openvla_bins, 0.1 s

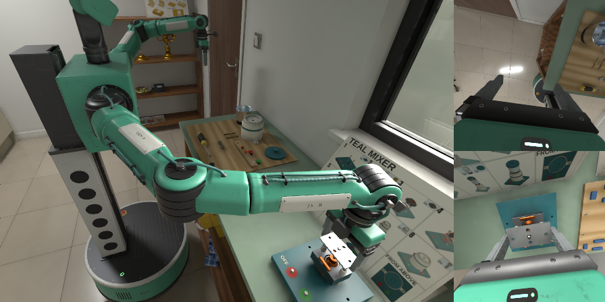R 282 243 563, -3 82 57, 36 54 -76, 87. L -146 -547 1374, -3 82 57, 35 54 -77, 110. Base. Camera 647, 3 -82 -57

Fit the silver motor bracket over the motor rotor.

128 130 129 129 130 128 192 128 128 128 128 128 128 255 128 128 128
